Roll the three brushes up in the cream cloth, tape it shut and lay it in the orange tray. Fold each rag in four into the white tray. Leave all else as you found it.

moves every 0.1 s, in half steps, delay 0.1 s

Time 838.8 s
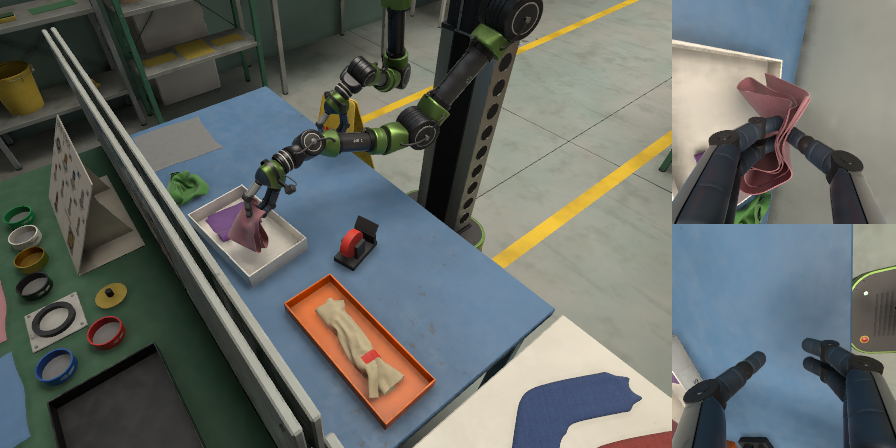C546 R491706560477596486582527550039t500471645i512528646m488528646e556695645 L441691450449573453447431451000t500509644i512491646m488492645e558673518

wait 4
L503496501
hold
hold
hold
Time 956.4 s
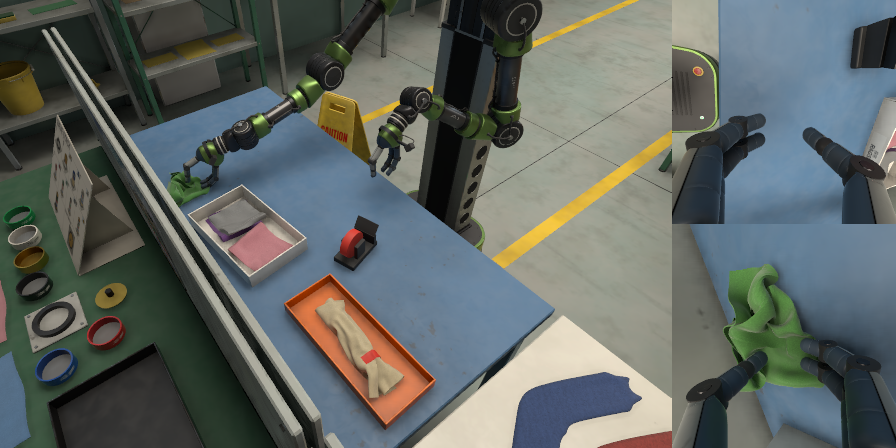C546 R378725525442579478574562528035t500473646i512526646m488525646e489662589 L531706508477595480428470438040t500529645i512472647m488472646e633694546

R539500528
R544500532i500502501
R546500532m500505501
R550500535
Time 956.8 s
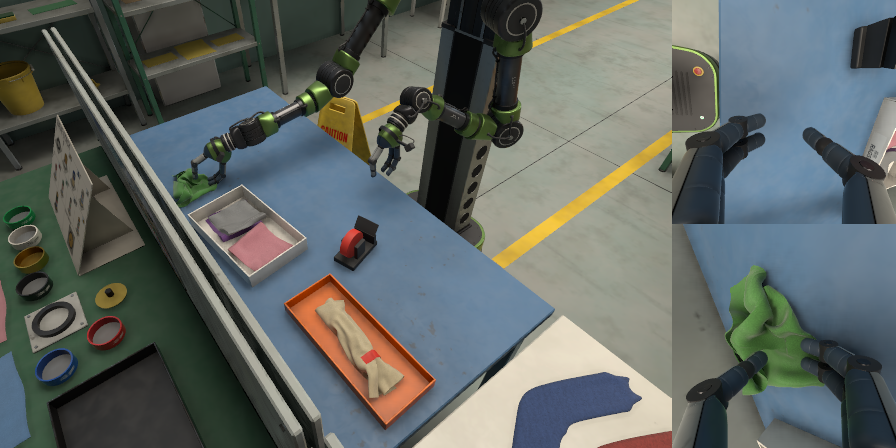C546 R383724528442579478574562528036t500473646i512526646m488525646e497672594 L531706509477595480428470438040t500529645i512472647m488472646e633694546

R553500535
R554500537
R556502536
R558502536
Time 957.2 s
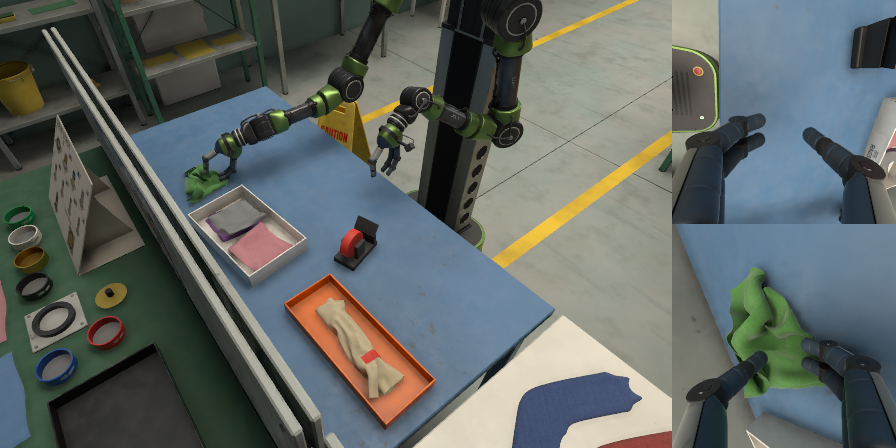C546 R391724534442579478574562528036t500473646i512527647m488526647e506681601 L531706509477595480428470438040t500529645i512472647m488472646e633694546

R561502537
R563502536i500501500
R563502536m500504501
R565502535
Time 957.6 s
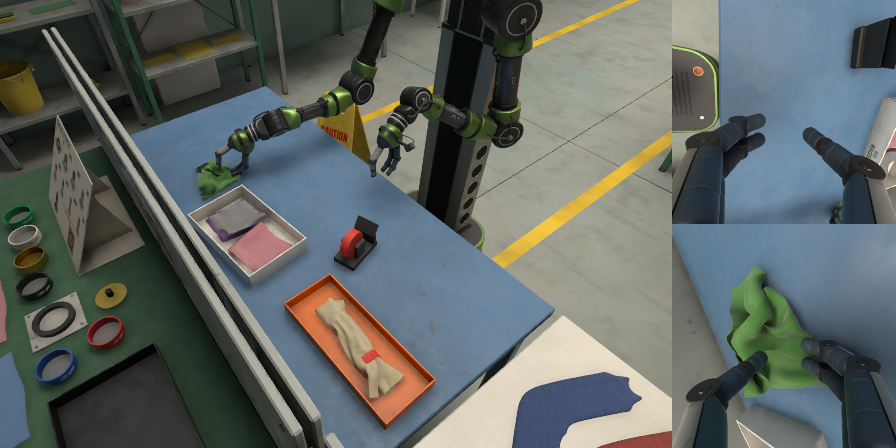C546 R402724541442579478574562528036t500473646i512526647m488526647e516688607 L531706509477595480428470438040t500529645i512472647m488472646e633694546

R566502534
R568502533
R569502530
R569502530
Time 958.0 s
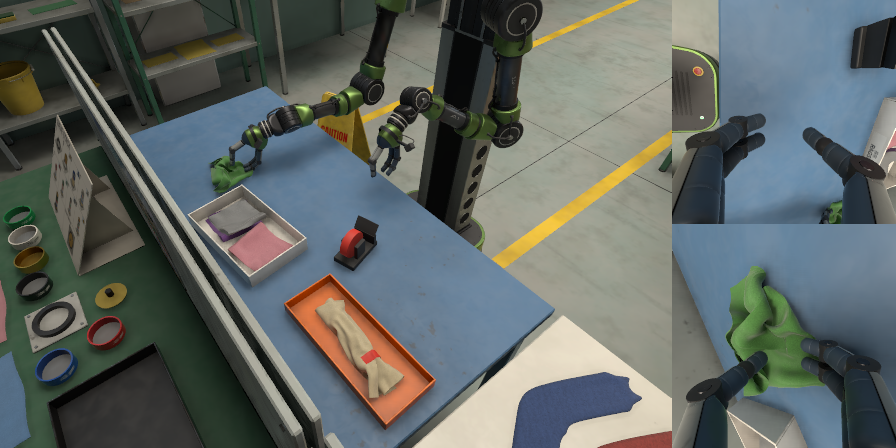C546 R413724546442579478574562528036t500473646i512526647m488526647e526692614 L531706509477595480428470438040t500529645i512472647m488472646e633694546

R569502527
R568502526
R566500522i500501500
R565500520
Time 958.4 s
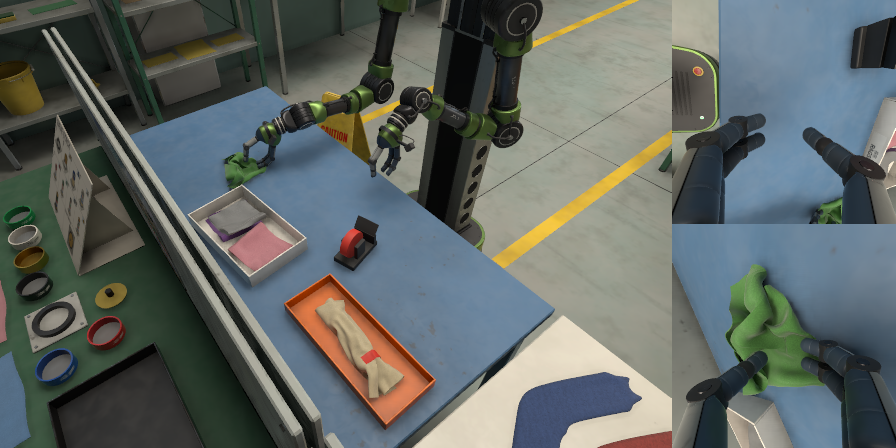C546 R424724551442579478574562528036t500473646i512526647m488526647e536695621 L531706509477595480428470438040t500529645i512472647m488472646e633694546

R562502520
R561502518i500499500
R557502516
R555502512
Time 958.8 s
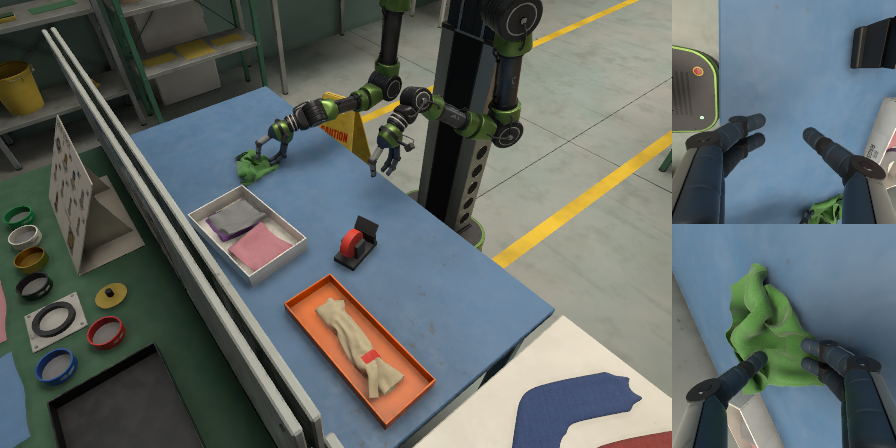C546 R434724554442579478574562528036t500473646i512526647m488526647e544696627 L531706509477595480428470438040t500529645i512472647m488472646e633694546

R550502511
R546502509
R538500507
hold
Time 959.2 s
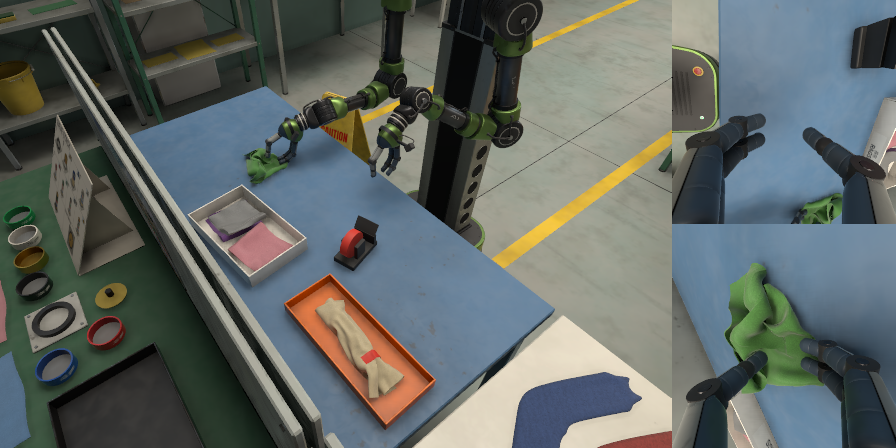C546 R441724555442579478574562528035t500473646i512525647m488526647e549696632 L531706509477595480428470438040t500529645i512472647m488472646e633695546

hold
R504502502
hold
hold
R508500502500498500500m500505501
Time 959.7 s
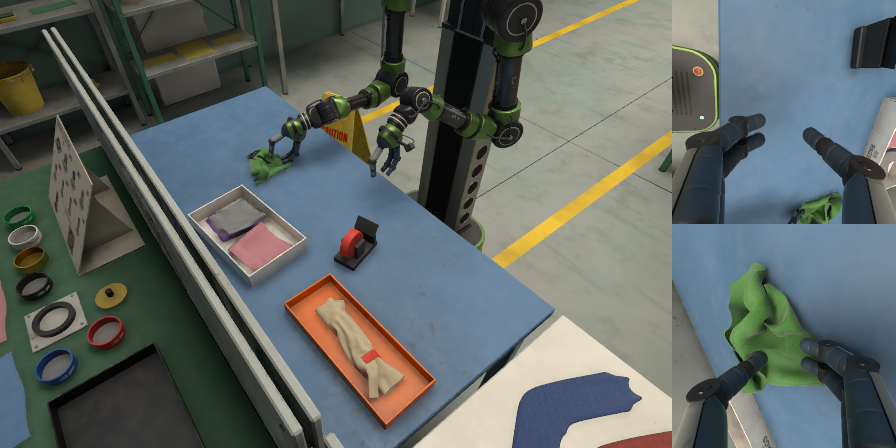C546 R444724556442579478574562528035t500473646i512525647m488526647e551696633 L531706508477595480428470438040t500529645i512472647m488472646e633695546

R517500504
R525500503500496500500
R532500501500494500500
R537500498500494500500
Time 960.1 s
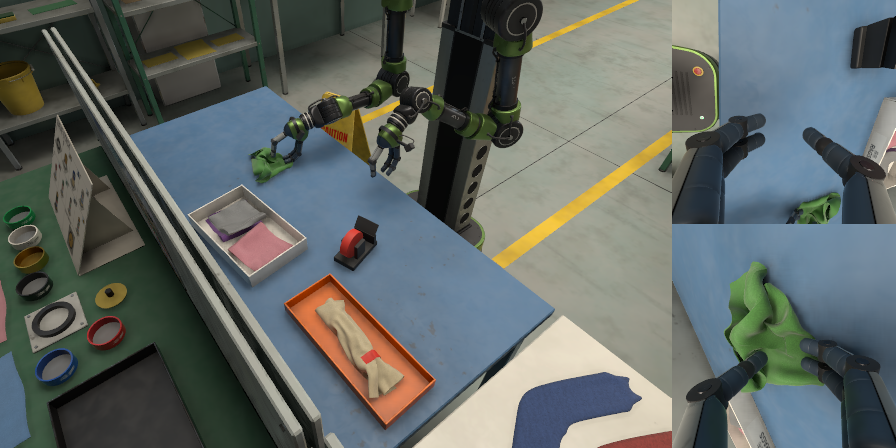C546 R447724556443579478573562529035t500473646i512525647m488526647e552696634 L531706508477595480428470438040t500529645i512472647m488472646e633695546

R542502495500492500500m500505501
R547500492500492500500
R550502490500492500500
R554500485500492500500
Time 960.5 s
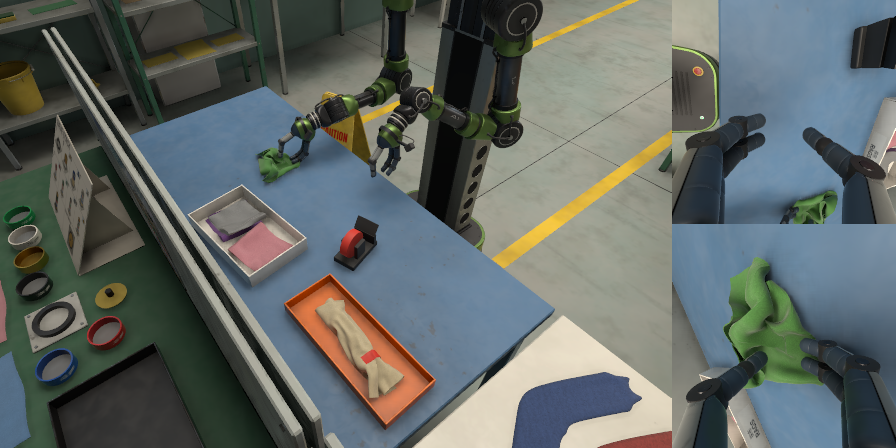C546 R454724555444579475572561532035t500473646i512525647m488526647e555696638 L531706509477595480428470438040t500529645i512472647m488472646e633695546

R556500484500490500500
R558500480500490500500
R562502478500490500500
R564502474500490500500
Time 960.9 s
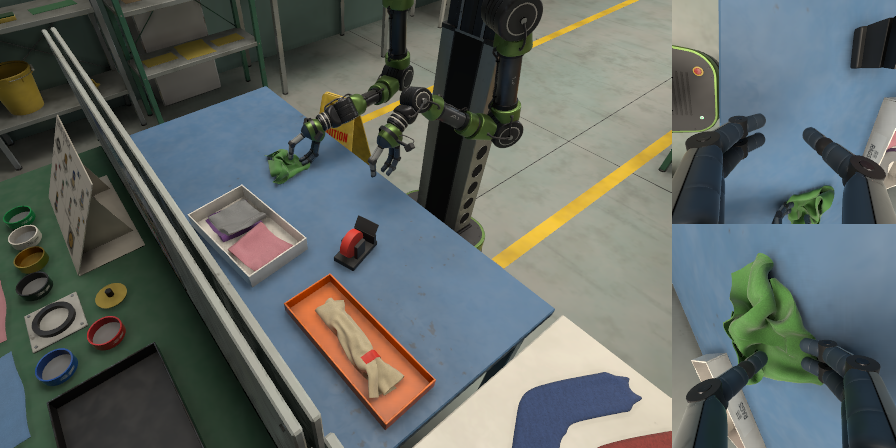C546 R462724552445579473570562536035t500473646i512525647m488526647e557695642 L531706509477595480428470438040t500529645i512472647m488472646e633695546

R563502472500490500500
R563502469500488500500
R562502468499488498500
R563500465499488498500
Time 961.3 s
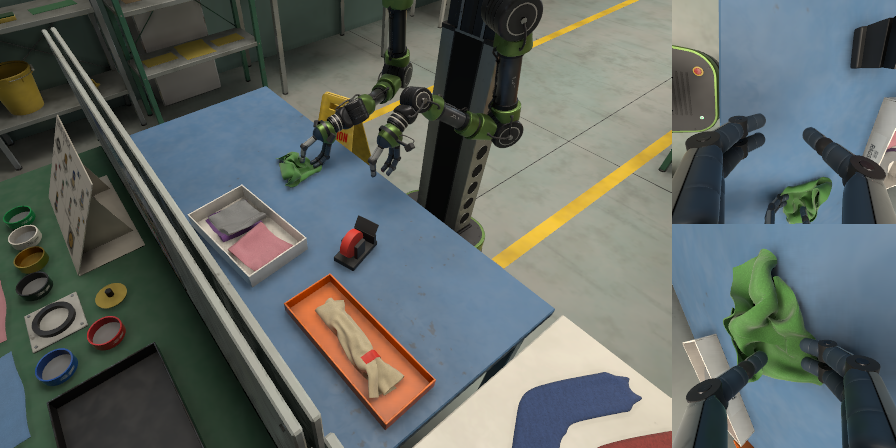C546 R474724547447579469568562540035t500473646i512525647m488526647e557695646 L531706509477595480428470438040t500529645i512472647m488472646e633695546

R560500464500490500500
R558500461500490500500
R555502460500490500500
R553502460500490500500
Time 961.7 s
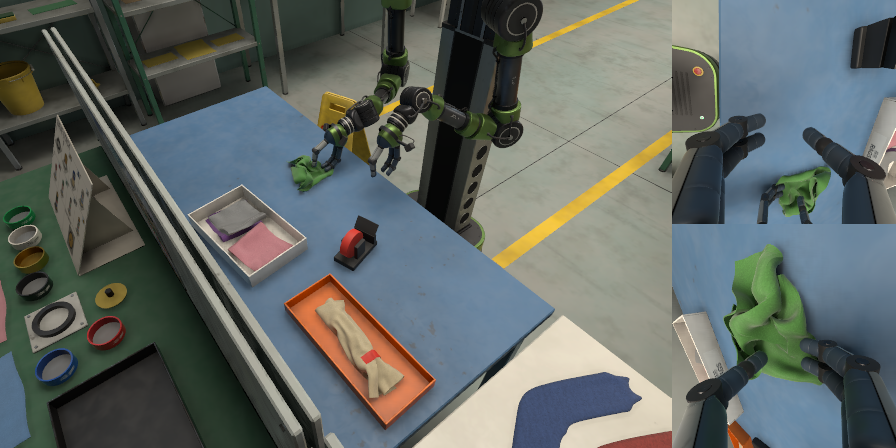C546 R484724541449579466565561544035t500473646i512525647m488526647e555695648 L531706509477595480428470438040t500529645i512472647m488472646e633695546

R551500461500490500500
R546500461500490500500m500506501
R543502463499492498500
R537502465499492498500
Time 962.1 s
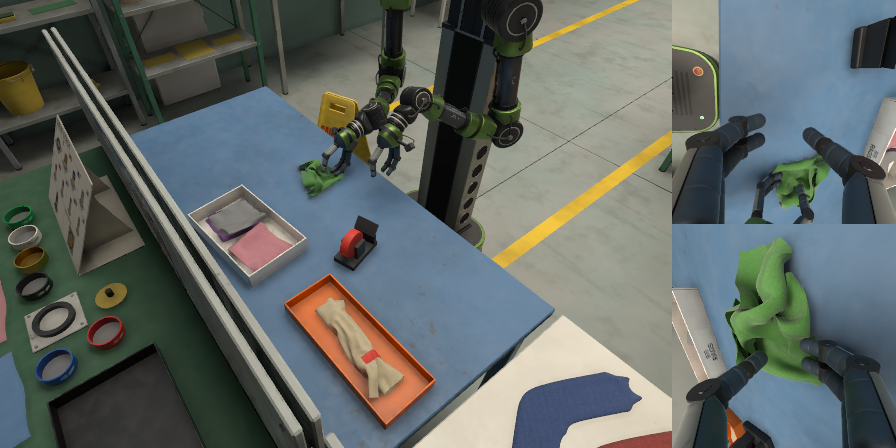C546 R492724534451579463563561548036t500473646i512526647m488526647e553695647 L531706509477595480428470438040t500529645i512472647m488472646e633695546

R534502467
R528500470500494500500
R524500475
R515502483500496500500m500505501
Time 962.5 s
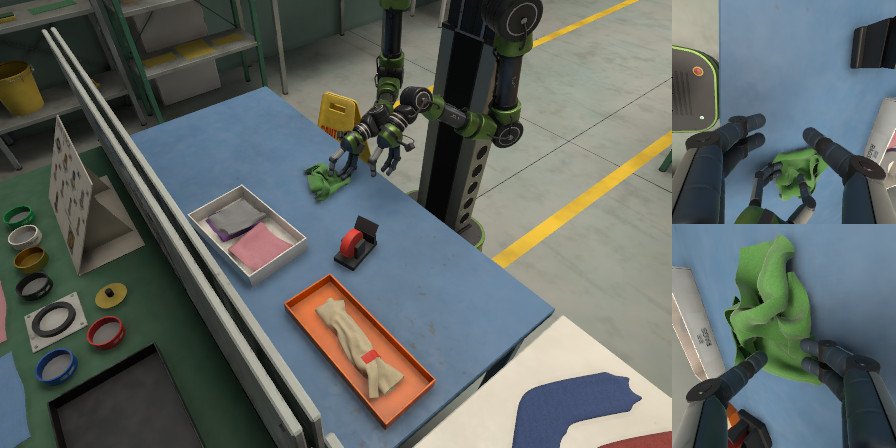C546 R497724529452579462561561550036t500473646i512526647m488526647e551695644 L531706509477595480428470438040t500529645i512472647m488472646e633695546

hold
R503502498
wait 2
R503506501498500501500
R506514501
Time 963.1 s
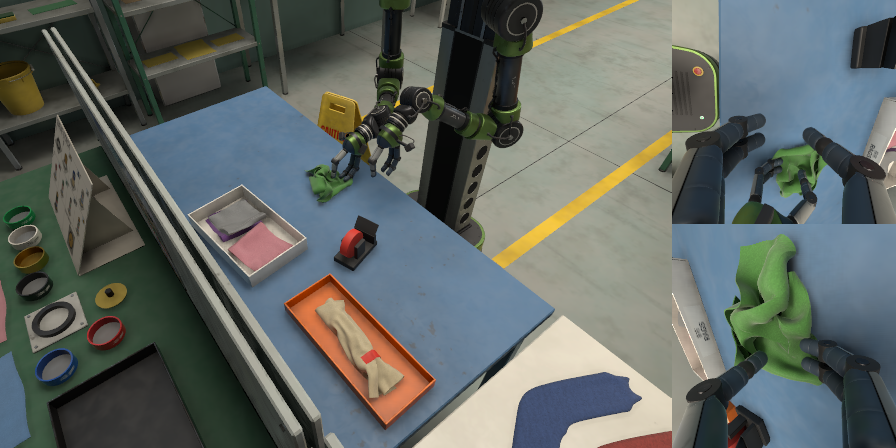C546 R499724527453579461561561551036t500473646i512525647m488526646e550696643 L531706509477595480428470438040t500529645i512472647m488472646e633695546

R508528502496498500500
R513544501494498502500i500502500
R515562502491496501500m500509503
R517578501489496502500i500510503m500514505
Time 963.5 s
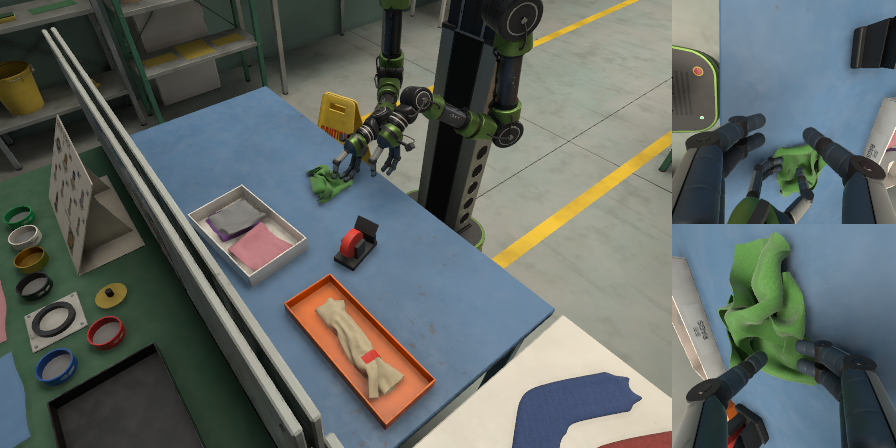C546 R500726527453578459560563549028t500473646i512518644m488518644e550695644 L531705509477595480428469438040t500529645i512472647m488472646e633694546

R519594500488496500500i500516505m500521506
R519610497487496501500i500525507m500528507
R493500493502500499500t500504500i500531510
Ri500541513m500545511
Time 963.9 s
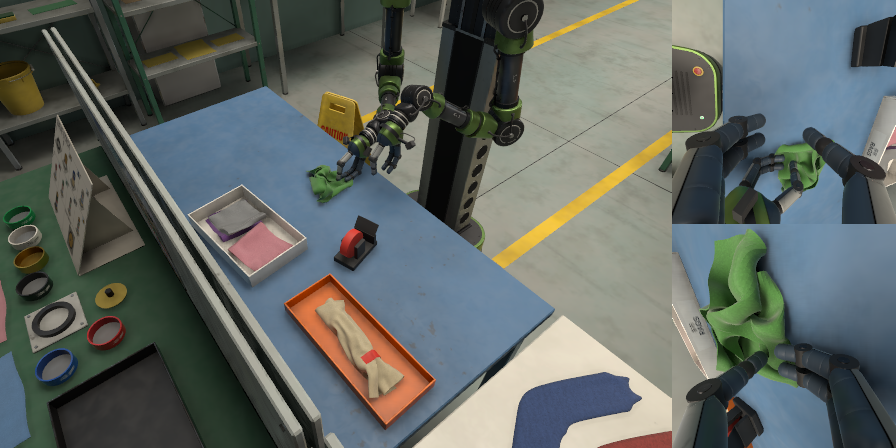C546 R503730529453575452558566547006t500473646i512496636m488497638e551694648 L532705510477595479428469438040t500529645i512472647m488472646e633694546

Ri500549514m500552511
Rt500501500i500541506m500543505
Ri500537504m500540504
R502520506i500536504m500538503
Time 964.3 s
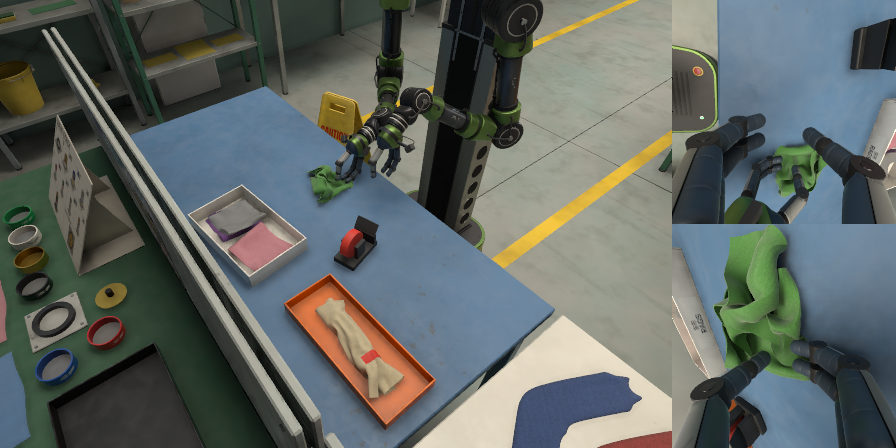C546 R502726527454577455559564550022t500477646i512515645m488516645e551695646 L531706508477595480428470438040t500529645i512472647m488472646e633695546

R499522506501502502500i500534503m500536502
R498522504i500533503m500535502
R497522502
R498522504m500532502
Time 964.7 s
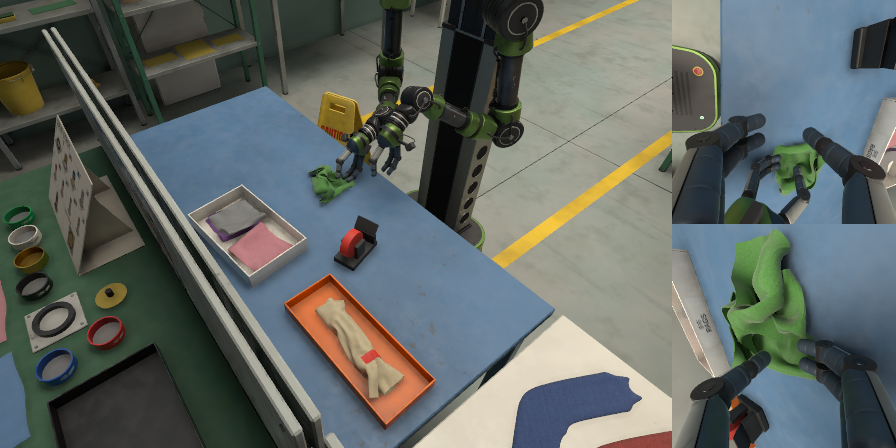C546 R502725527453576455558565548029t500477646i512523646m488524646e551695646 L532705509477595480428469438040t500529645i512472647m488472646e633694546

R498522504
R499520506i500528502m500529502
Rm500528502
R498520504i500525502m500526502
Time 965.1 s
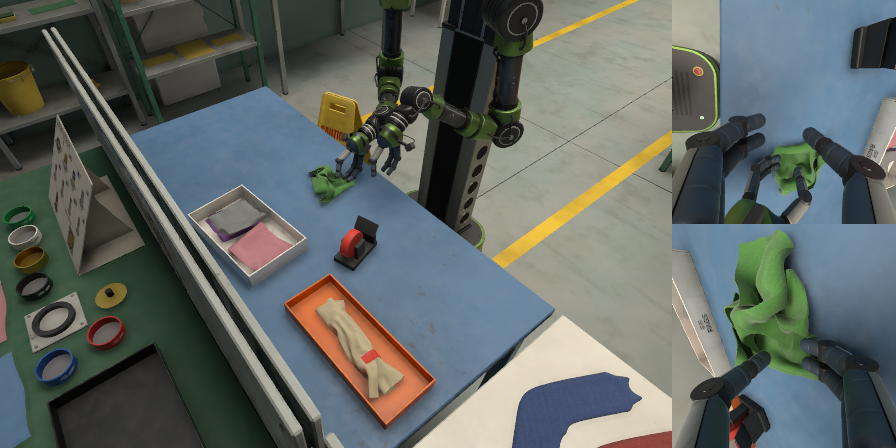C546 R502724527453576455559565548033t500477646i512526647m488527647e551695646 L531705509477595480428469438040t500529645i512472647m488472646e633695546

R498520504i500524502m500524502
R498518504502500499500t500496499i500527500m500527500
R499514506503500498500t500496500i500526500
R497508507507500496500i500525500m500525500
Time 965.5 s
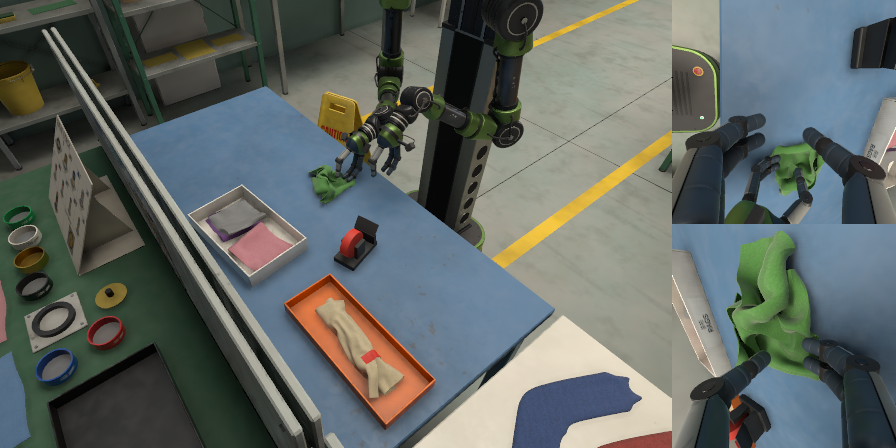C546 R502724527453576455559565548035t500476646i512528648m488529648e551695646 L531705509477595480428469438040t500529645i512472647m488472646e633695546

R495496508509502492500i500522500
R491484508513502487500i500519500m500519500
R486474509515504483500i500514501m500514500
R483466511515502479500t500503499i500501499m500502498
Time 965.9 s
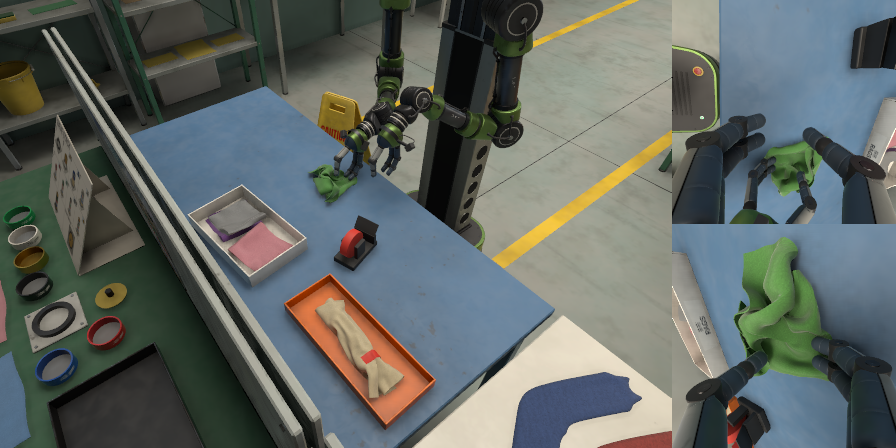C546 R501722528456580459562560551051t500473646i512541648m488541648e551695644 L531706509477595480428469438040t500529645i512472647m488472646e633695546

R480464510514502474500t500499500i500503498m500504498
R475466513514504470500t500499500i500494499m500494499
R473470513513504468500i500490499m500489499
R468474513512504466500m500488500
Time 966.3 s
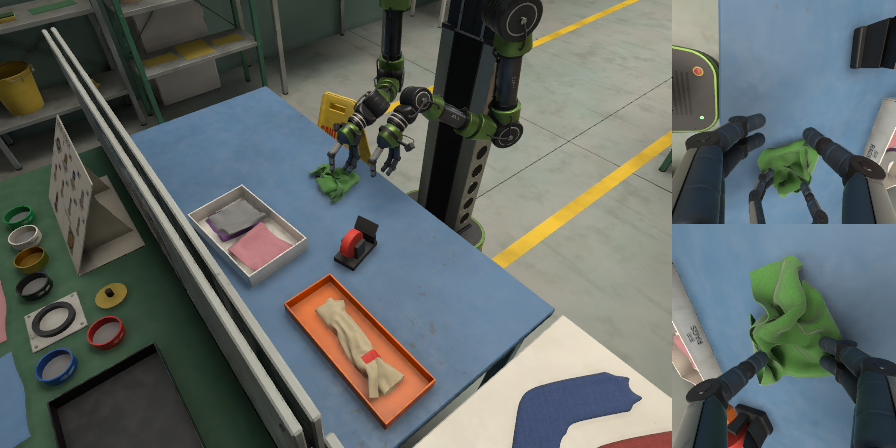C546 R498717530468589467571545554056t500473645i512546647m488547647e550696638 L531705509477595480428470438040t500529645i512472647m488472646e633695546

R466476514514504465500i500488500m500488500
R465478512513504464500i500489500m500488500
R464482514513504464500t500505499i500497500m500497500
R464486514511504465500t500499500i500498500m500498500
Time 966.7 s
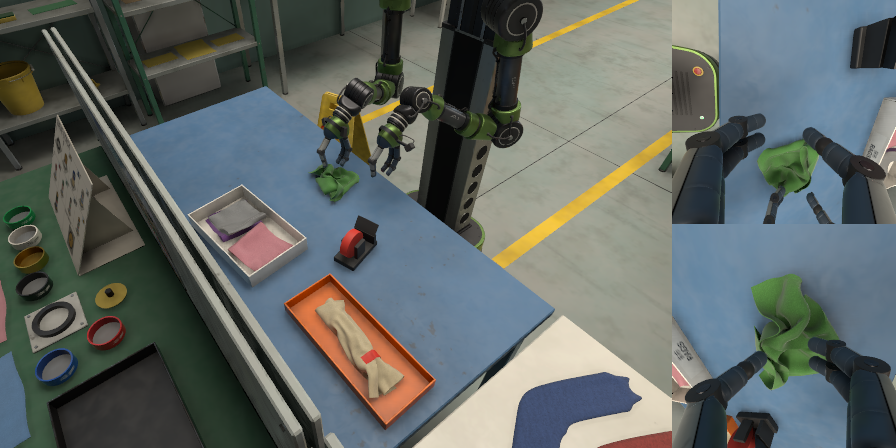C546 R493713532484595474578528555045t500473645i512534647m488535647e547696628 L531705508477595480428470438040t500529645i512472647m488472646e633695546

R463492512511502465500i500497500m500497500
R461498510510502463500
R459502510510500463500
R459506510510500463500t500499500i500499500
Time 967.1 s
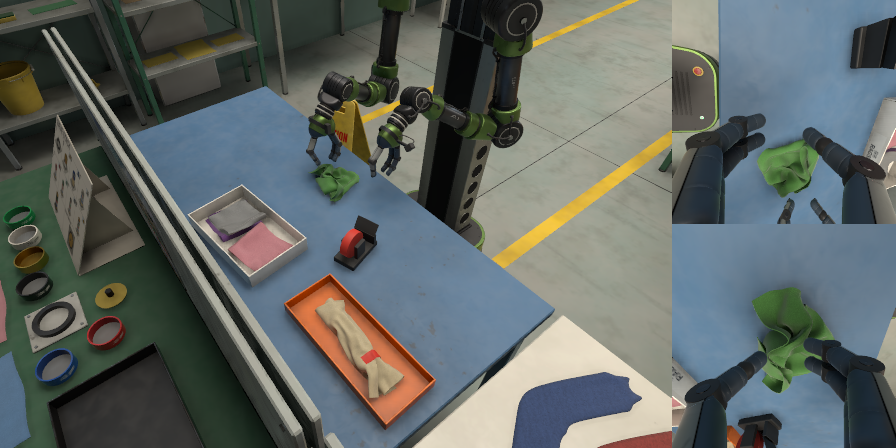C546 R486712534507598481583505555039t500472645i512529647m488529647e540695618 L531706508477595480428470438040t500529645i512472647m488472646e633695546

R458510508508500464500
R458512508508498464500
R457512506508498464500
R458512505506498465500
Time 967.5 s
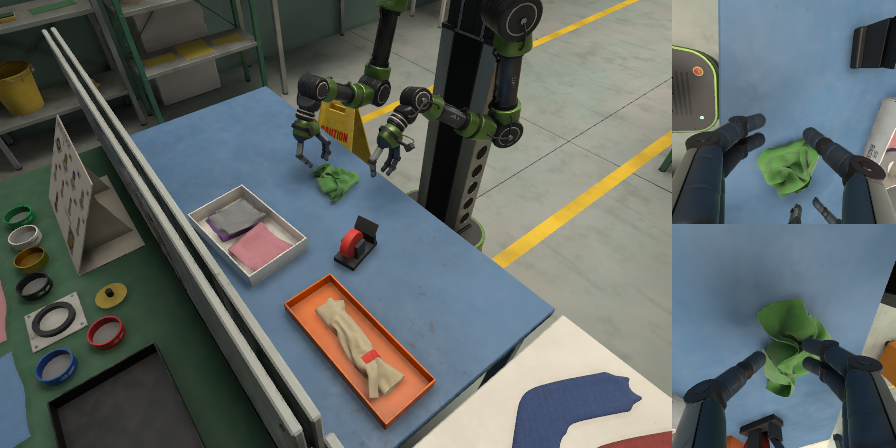C546 R480713535526596486582486555039t500472645i512528647m488527647e531693611 L531706508477595480428470438040t500529645i512472647m488472646e633694546

R461510506506500468500m500501500
R468510506506500472500
R477506505503500479500
R486504504503500486500
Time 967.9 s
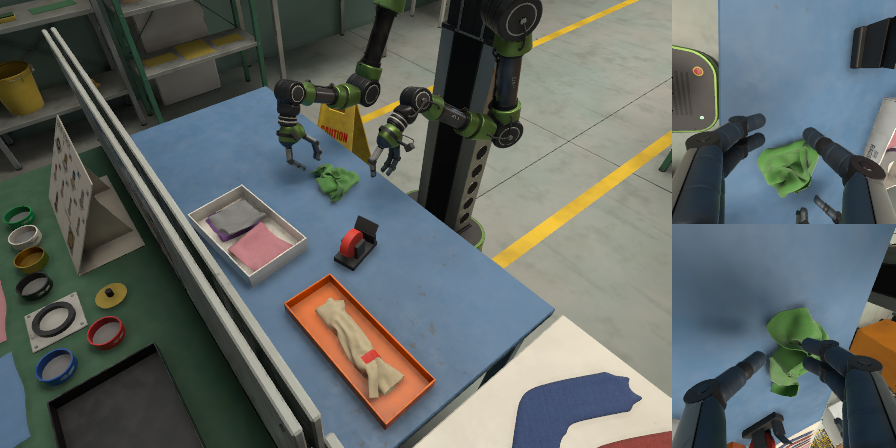C546 R473715536547588491576465554039t500471645i512528647m488528647e521689605 L531706508477595480428470438040t500529645i512472647m488472646e633694546

hold
hold
hold
hold
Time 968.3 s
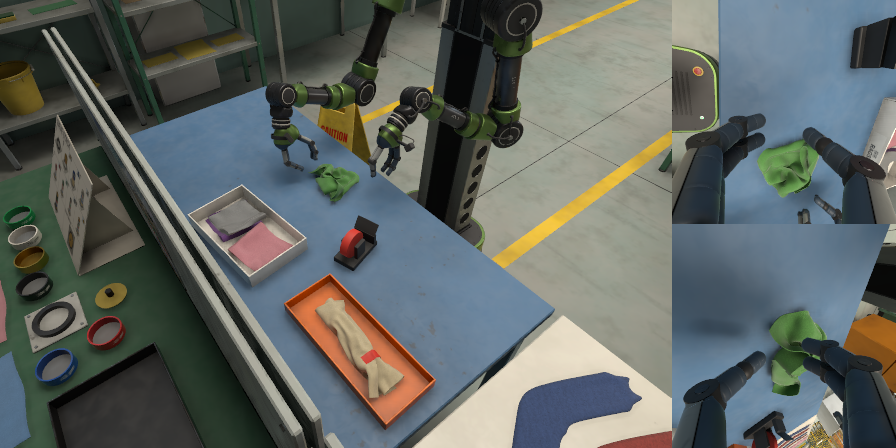C546 R471716536552585492574459554039t500471645i512528647m488528647e517687604 L531706508477595480428470438040t500529645i512472647m488472646e633694546

hold
R500500500
R498502501
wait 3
R503500501
R504504502m500499500
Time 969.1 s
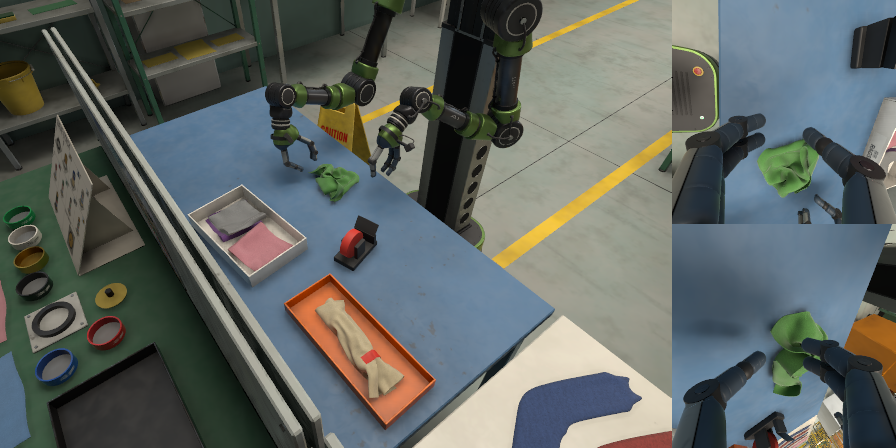C546 R471716536552585492574460554039t500471645i512528647m488528647e517687604 L531706508477595480428470438040t500529645i512472647m488472646e633694546

R505512504500502500500
R505518504t500501500i500499500
R506524506499504498500
R509528506m500499500
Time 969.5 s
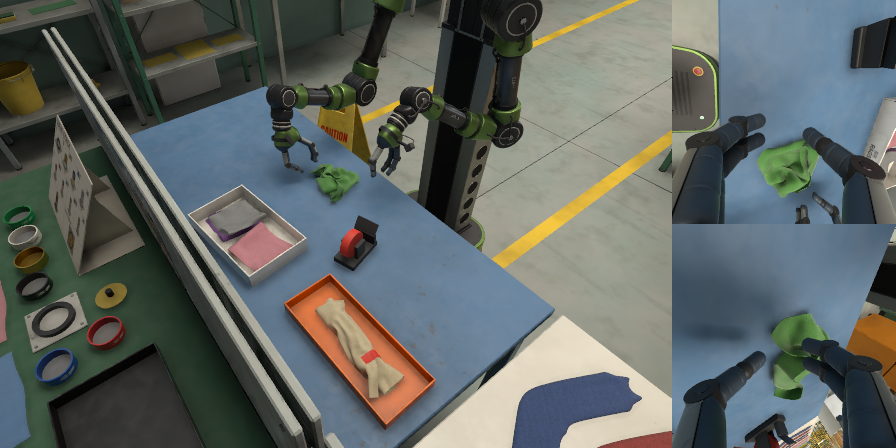C546 R471719536552585492574460553039t500472645i512527647m488528647e518687605 L531706508477595480428470438040t500529645i512472647m488472646e633694546

R511528507499504498500t500505499i500496499m500496499
R514528508t500503500i500497500m500497500
R518524510t500505499i500496499m500496499
R522518512t500502500i500498500m500498500
